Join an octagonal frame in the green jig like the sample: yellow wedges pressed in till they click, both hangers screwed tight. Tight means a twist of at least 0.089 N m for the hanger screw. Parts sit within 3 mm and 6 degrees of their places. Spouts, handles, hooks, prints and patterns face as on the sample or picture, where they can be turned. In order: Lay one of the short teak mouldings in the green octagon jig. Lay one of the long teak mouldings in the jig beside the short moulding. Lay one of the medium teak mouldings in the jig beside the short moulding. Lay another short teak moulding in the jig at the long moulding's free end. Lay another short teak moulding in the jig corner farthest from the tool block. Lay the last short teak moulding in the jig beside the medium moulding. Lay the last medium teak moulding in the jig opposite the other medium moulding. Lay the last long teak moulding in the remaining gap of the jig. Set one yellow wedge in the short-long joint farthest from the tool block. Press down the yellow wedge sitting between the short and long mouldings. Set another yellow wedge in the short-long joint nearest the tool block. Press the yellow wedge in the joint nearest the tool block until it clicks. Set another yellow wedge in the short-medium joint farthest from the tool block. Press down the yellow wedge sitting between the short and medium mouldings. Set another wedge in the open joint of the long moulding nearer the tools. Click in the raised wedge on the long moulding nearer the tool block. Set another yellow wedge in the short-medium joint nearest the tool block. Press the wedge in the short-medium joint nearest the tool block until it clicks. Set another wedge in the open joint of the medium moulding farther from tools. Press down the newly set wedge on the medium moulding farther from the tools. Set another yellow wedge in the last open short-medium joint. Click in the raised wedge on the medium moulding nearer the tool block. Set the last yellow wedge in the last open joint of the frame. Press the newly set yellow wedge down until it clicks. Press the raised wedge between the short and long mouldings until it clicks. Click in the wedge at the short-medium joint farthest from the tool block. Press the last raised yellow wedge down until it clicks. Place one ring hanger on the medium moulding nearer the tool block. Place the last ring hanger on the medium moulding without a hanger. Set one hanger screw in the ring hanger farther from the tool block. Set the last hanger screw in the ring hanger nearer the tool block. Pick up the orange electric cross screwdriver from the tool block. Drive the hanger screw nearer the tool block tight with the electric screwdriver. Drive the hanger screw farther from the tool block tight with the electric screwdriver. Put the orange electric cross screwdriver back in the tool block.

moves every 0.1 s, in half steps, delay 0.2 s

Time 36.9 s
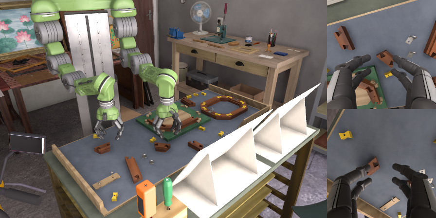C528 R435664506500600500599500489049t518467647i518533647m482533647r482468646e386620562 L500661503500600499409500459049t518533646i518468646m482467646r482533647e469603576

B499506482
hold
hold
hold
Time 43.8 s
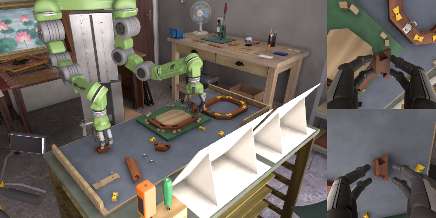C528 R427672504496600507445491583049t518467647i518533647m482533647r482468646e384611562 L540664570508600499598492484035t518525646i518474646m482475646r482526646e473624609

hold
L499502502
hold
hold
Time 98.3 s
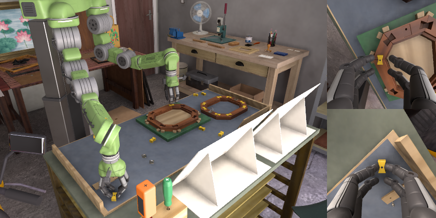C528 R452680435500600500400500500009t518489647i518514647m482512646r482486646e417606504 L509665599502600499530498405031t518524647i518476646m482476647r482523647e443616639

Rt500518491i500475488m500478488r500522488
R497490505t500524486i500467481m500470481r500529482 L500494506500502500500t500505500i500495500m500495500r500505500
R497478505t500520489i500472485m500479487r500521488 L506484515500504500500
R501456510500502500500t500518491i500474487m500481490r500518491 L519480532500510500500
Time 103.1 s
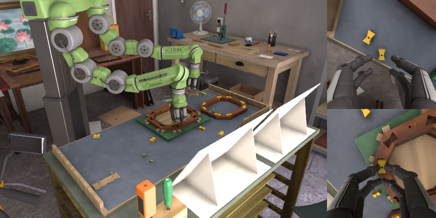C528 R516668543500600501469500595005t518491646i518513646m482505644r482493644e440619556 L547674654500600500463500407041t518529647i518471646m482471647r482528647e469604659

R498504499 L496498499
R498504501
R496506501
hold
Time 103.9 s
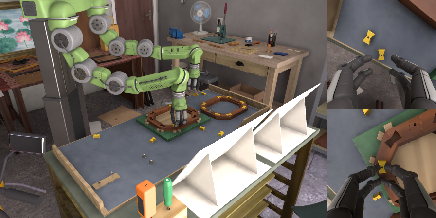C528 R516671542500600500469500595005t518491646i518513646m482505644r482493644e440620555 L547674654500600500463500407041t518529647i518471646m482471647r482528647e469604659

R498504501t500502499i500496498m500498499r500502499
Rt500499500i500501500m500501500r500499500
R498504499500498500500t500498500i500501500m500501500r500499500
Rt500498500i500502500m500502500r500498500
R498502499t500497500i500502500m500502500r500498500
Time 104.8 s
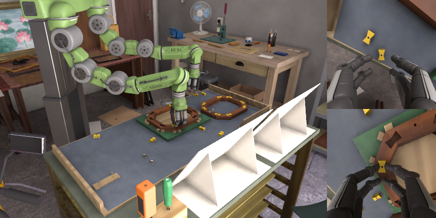C528 R516671542500600500469500595013t518487646i518517646m482509644r482490644e441620555 L547674654500600500463500407041t518529647i518471646m482471647r482528647e469604659

Rt500499500i500498500m500505502r500496502
Rr500496502
R496498499t500502500i500497499m500500501r500500501
R489498497t500505500i500495500m500497501r500503501
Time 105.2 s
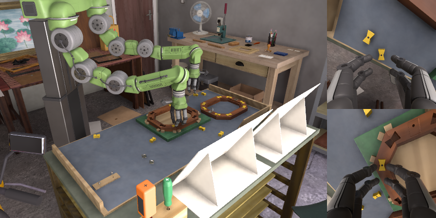C528 R516669542500600500469500595018t518483646i518518647m482514646r482486645e441619556 L547674654500600500463500407041t518529647i518471646m482471647r482528647e469604659

R480498495m500496500r500504500
R476498496t500505500i500496500m500495500r500504500
R476498496t500505500i500495500m500495500r500505500
R485502498i500495500m500495500r500505500
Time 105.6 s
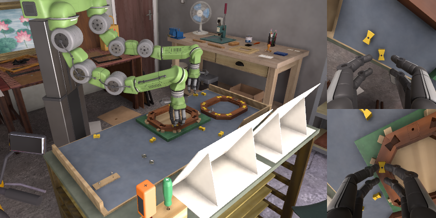C528 R514669541500600500469500595009t518488646i518514647m482512647r482488647e439620555 L547674654500600500463500407041t518529647i518471646m482471647r482528647e469604659

R493506498t500504500i500495500m500495500r500505500
R498512501t500505500i500495500m500496500r500505500
R498516501t500501500i500499500m500499500r500501500
R496526501t500510495i500484493m500484492r500516492
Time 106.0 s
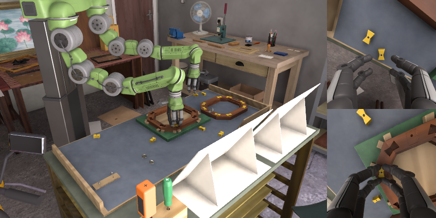C528 R512670541500600500469500595000t518493646i518508647m482507647r482493647e437622555 L547674654500600500463500407041t518529647i518471646m482471647r482528647e469604659

R496534499t500523486i500467479m500466478r500533478
R496540499t500533477i500455463m500454462r500545462
R496540499t500532477
R496540499t500531478r500544463
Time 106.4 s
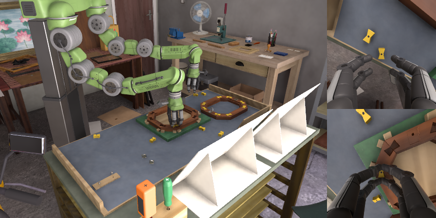C528 R512671541502600500469501595000t519496645i518506645m482505645r482495645e437622555 L546673654500600500463500407041t518529647i518471646m482471647r482528647e470604659

hold
hold
R496508499501500502500t500530479i500457466m500457464r500543464 L501510498t500497500i500502500m500503500r500497500
R496478499500500500500t500519487i500468478m500468477r500532477 L499520498t500495500i500505500m500505500r500495500
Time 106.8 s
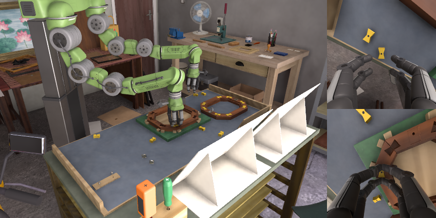C528 R512671541502600500469501595000t519497644i518506645m482504645r482496645e437622555 L546673654500600500463500407041t518529647i518471646m482471647r482528647e470604659

R498464499t500498498i500495495m500495495r500505495 L498520499t500495500r500495500
R498456501t500481502i500516501m500517501r500483501 L496512499t500495500i500505500m500505500r500495500
R490474503t500481502i500519502m500519501r500481501 L492510502t500495500i500505500m500505500r500495500
L492512502t500495500i500505500m500505500r500495500
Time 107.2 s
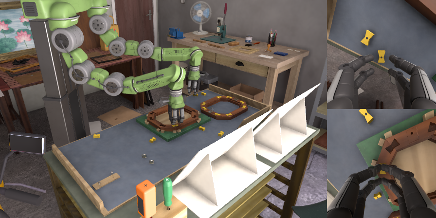C528 R513667541501600500469501595000t519494644i518505644m482505645r482494645e437621556 L547677654499600500463500407032t518524647i518475646m482476647r482524647e469606659

L496510501t500495500i500505500m500505500r500495500
Lt500495500i500505500m500505500r500495500
Lt500495500i500505500m500505500r500495500
Lt500495500i500505500m500505500r500495500
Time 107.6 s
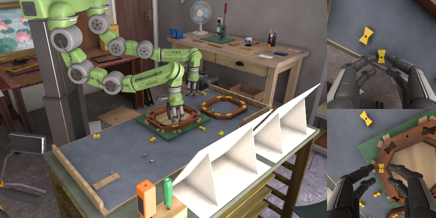C528 R512664541502600500469501595031t519476647i518523646m482523646r482477646e437620556 L546680654500600500463500407021t518518647i518481646m482481647r482519647e469607659

Lt500495500i500505500m500505500r500495500
Lt500495500i500505500m500505500r500495500
Lt500497500i500505500m500505500r500496500
R498498501 Lt500495498i500508497m500507497r500492497
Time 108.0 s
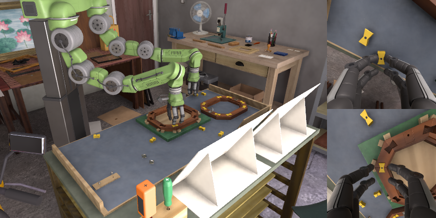C528 R512665541502600500469501595031t519476647i518524646m482524646r482476646e437620556 L546680654500600500463500407010t518512647i518486647m482487647r482513647e469607659

Lt500488494i500519491m500517491r500483491
Lt500484491i500523487m500520488r500479488
R498498499 L496496499t500487493i500518491m500513493r500487493
R498488499 L496486499t500486494i500519491m500514494r500486494
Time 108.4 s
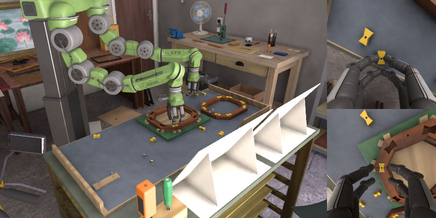C528 R512665541502600500469501595031t519476647i518524646m482524646r482476646e437620556 L546680654500600500463500407006t518510646i518488646m482494644r482506644e469607659

R496478499501500502500 L496474499t500484493i500522490m500517492r500483492
R496474501 L491452490t500482492i500525488m500519490r500481490
R498478501501500502500 L486434479
R498490501 L476428459500502500500t500484492i500524488m500518490r500482490
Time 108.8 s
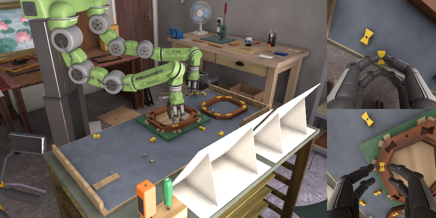C528 R512662541501600500469501595031t519476647i518524646m482524646r482476646e437619555 L546676654500600500463500407005t518510646i518488646m482494644r482505644e469606659

R498500499 L467438441500504500500m500518491
L457460419500506500500t500486493i500521490m500515492r500485492
L450478402t500487494i500520491m500514493r500486493
L445492391501506502500t500488494i500518492m500512494r500487494
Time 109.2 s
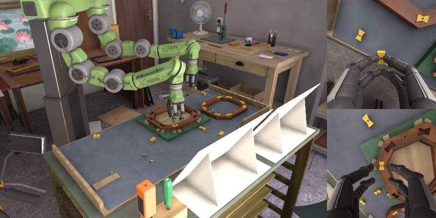C528 R512661541500600500469500595031t519476647i518524646m482524646r482476646e438617555 L541663645501600500462500408005t518509646i518488646m482495644r482505644e465604655

L445498389501506502500r500488494
L443500389499506502500t500489495i500517493m500511495r500489495
L446498395498506501500
L449500406
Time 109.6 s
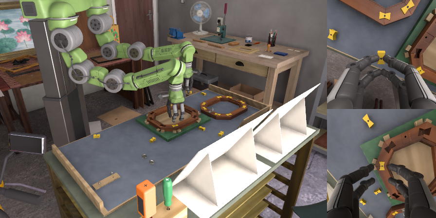C528 R512661541500600500469500595031t519476647i518524646m482524646r482476646e438617555 L531662623500600501458501409005t518510646i518488646m482494644r482505644e457605647

L460500422498504501500t500490495i500516493m500510495r500490495
L470508444
L479514462498502501500i500515493
L486518481500502500500i500516493
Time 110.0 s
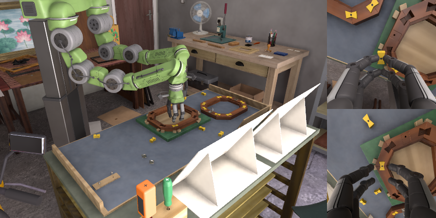C528 R512661541500600500469500595031t519476647i518524646m482524646r482476646e438617555 L522662604500600500455500411006t518510646i518488646m482494644r482505645e452607639

L495516495t500489495i500517493m500511495r500489495
L498510501t500488495i500518492m500512494r500488494
hold
hold
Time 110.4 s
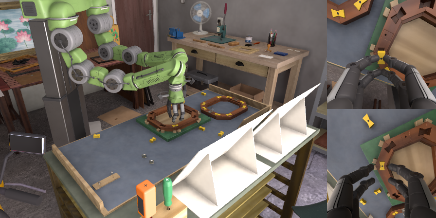C528 R512661541500600500469500595031t519476647i518524646m482524646r482476646e438617555 L520666600500600500454500411005t518510646i518488646m482494644r482505645e451609637

Li500517492
Lm500511495
Lt500489495i500516493m500510495r500489495
R499498502
Lt500490495i500515493r500490495
R497498503 L499498502
R497498503
Lt500489495i500516493
Lt500488494i500517492m500512494r500488493
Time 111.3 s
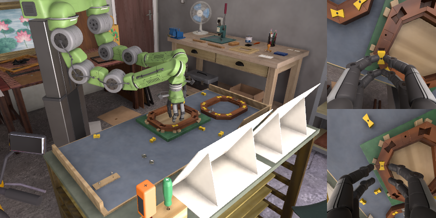C528 R512661541500600500469500595031t519476647i518524646m482524646r482476646e438617555 L520666600500600500454500411006t518510646i518488646m482494644r482505645e451609637

Lt500487494i500518492m500513494r500487493
hold
Lt500486494i500519491m500514493r500486493
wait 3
L499510502t500488494i500518492m500512494r500488494
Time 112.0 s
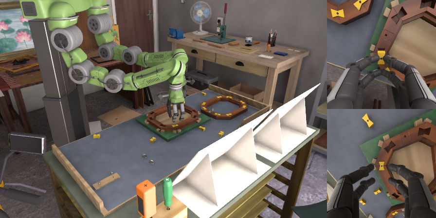C528 R512661541500600500469500595031t519476647i518524646m482524646r482476646e438617555 L520666600500600500454500411005t518510646i518488646m482494644r482505644e452609637

L498518501
L498516501t500489495i500516493m500511495r500489495
L500508500
L501504502
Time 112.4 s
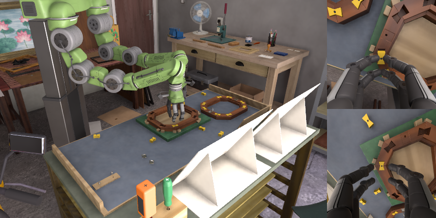C528 R512661541500600500469500595031t519476647i518524646m482524646r482476646e438617555 L520668600500600500454500411005t518510646i518488646m482494644r482505644e452610637

L498502501
L498504501
L498506501
L499504502
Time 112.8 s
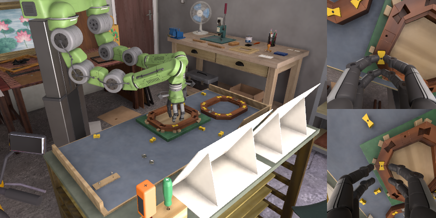C528 R512661541500600500469500595031t519476647i518524646m482524646r482476646e438617555 L520670600500600500454500411005t518510646i518488646m482494644r482505644e452610637

L499502502
hold
hold
hold
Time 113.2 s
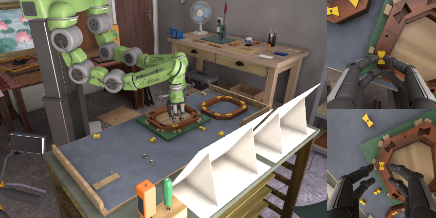C528 R512661541500600500469500595031t519476647i518524646m482524646r482476646e438617555 L520671600500600500454500411005t518510646i518488646m482494644r482505644e452611637

L496500501t500494498i500508497m500505498r500494498
L496502501t500501500i500501500m500501500r500499500
Li500499500m500499500r500501500
Lt500502500i500499500m500498500r500501500
Lt500502500i500498500m500498500r500502500
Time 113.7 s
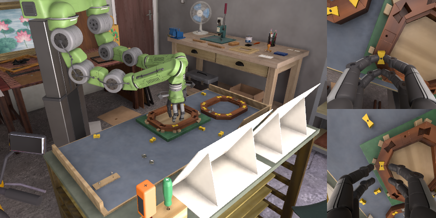C528 R512661541500600500469500595031t519476647i518524646m482524646r482476646e438617555 L520671600500600500454500411007t518510647i518487647m482494645r482506645e452611637

L499500502t500503500i500497500m500497500r500503500
L499494502t500504500i500495500m500497500r500504500
L499486502t500505500
Lt500503500i500497500m500497500r500504500
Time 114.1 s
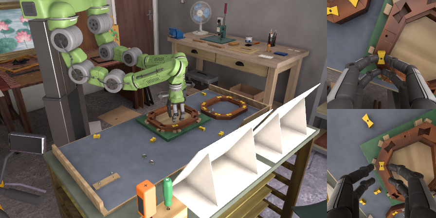C528 R512661541500600500469500595031t519476647i518524646m482524646r482476646e438617555 L520671600500600500454500411010t518512646i518486646m482491645r482508645e452611637

Lt500501500i500501500m500496501r500504501
Lm500496501r500504501
Lm500496501r500503501
L498498501t500497500i500502500m500500501r500499501
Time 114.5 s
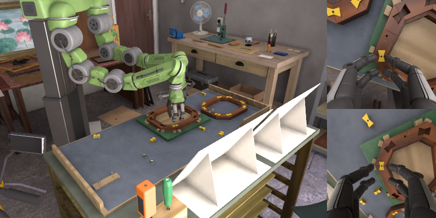C528 R512661541500600500469500595031t519476647i518524646m482524646r482476646e438617555 L520670600500600500454500411019t518517646i518482646m482488645r482512645e452611637

L505496496t500495500i500505500m500503501r500497501
L512496492r500496500
L518496491t500495500i500505500m500505500r500495500
L516498491498502501500t500495500i500505500m500505500r500495500
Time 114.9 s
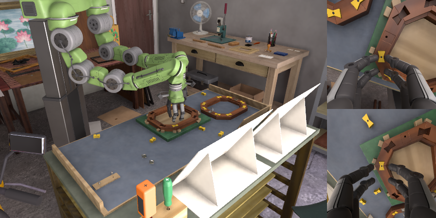C528 R512661541500600500469500595031t519476647i518524646m482524646r482476646e438617555 L521669600500600500454500411011t518513647i518486647m482487647r482513647e452610636

L509500495t500495500i500505500m500505500r500495500
L502504499t500495500i500505500m500505500r500495500
L499510502t500496500i500505500m500505500r500496500
L497518503t500496499i500506498m500506498r500494498
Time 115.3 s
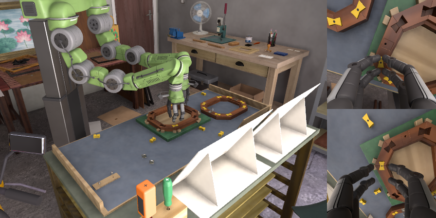C528 R512661541500600500469500595031t519476647i518524646m482524646r482476646e438617555 L524670598499600500453499411000t518507647i518491647m482492647r482508647e456608635

L497524503t500485492i500522488m500522488r500478488
L497532503t500488494i500517491m500517491r500482491
L497534503t500488494i500517492m500517492r500482492
L497536503t500488494i500518491m500518492r500482492
